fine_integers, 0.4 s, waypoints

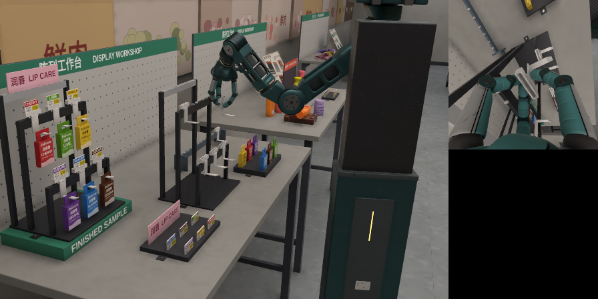R 176 509 318, 11 15 -98, -94 -30 -15, 13, tips 0 -10 149, 20 12 153, -8 5 148. Base. Camera -1505 355 700, 95 7 -32, 9 -100 3
17633,50920,31774,-23948,17329,58,1254,0,-1035,14863,2049,1183,15294,-841,485,14810,0,0,0

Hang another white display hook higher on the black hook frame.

11929,55749,35481,-24512,17515,-8,0,0,-926,14776,529,272,14569,-488,255,14639,26,0,4
